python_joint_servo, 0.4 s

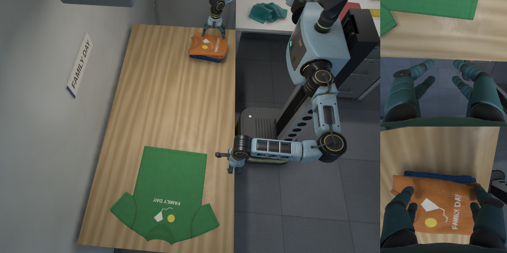R joints 91 63 -107 94 89 -74 -141, 484 -338 876, 0 0 -100, -99 14 0, 109, tips 19 -63 131, 19 63 132, -19 63 131, -19 -63 131. L joints 85 95 -92 101 -91 83 -84, 380 510 929, 0 0 -100, 1 -100 0, 35, tips 19 26 131, 19 -25 131, -19 -25 131, -19 25 131. Torso joints 701. Base. Camera 549 879 2039, 3 -44 -90, -100 -7 0
right.servo_j([1.581, 1.099, -1.862, 1.648, 1.557, -1.290, -2.453])
right.gripper.move(0.109)
right.move_thumb(0.019, -0.063, 0.131)
right.move_index(0.019, 0.063, 0.132)
right.move_middle(-0.019, 0.063, 0.131)
right.move_ring(-0.019, -0.063, 0.131)
left.servo_j([1.483, 1.661, -1.607, 1.757, -1.583, 1.443, -1.460])
left.gripper.move(0.035)
left.move_thumb(0.019, 0.026, 0.131)
left.move_index(0.019, -0.025, 0.131)
left.move_middle(-0.019, -0.025, 0.131)
left.move_ring(-0.019, 0.025, 0.131)
torso.move(0.701)
base.move(0.000, 0.000, 0.000)

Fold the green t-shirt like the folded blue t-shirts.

right.servo_j([1.529, 1.079, -1.873, 1.619, 1.534, -1.231, -2.454])
right.move_thumb(0.019, -0.063, 0.132)
